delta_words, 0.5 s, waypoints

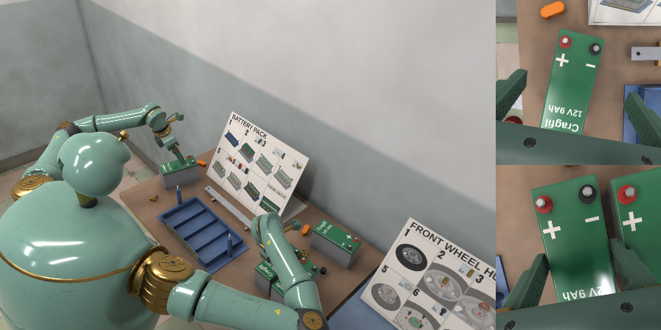R 113 928 687, 22 95 22, 69 0 -72, 69. L -266 868 1152, 30 94 16, 48 0 -88, 110. Base. Camera 1800, 1 62 78, 100 -2 0

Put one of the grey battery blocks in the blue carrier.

R down 2 tipaway 0 close 40 L right 0 B500500500
